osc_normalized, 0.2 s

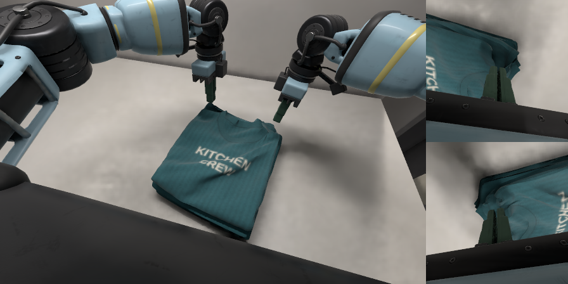R 572 -72 935, -16 12 -98, -96 20 19, 4. L 601 132 937, -13 -6 -99, 97 -20 -12, 3. Base. Head 14 54. Camera 180 18 1311, 56 14 -81, 25 -97 0

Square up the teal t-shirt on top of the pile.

[-0.130, 0.018, -0.133, 0.000, 0.000, 0.000, 0.88, -0.103, 0.013, -0.140, 0.009, 0.034, -0.001, 0.88, 0.000, 0.000, 0.000, 0.000, 0.000]
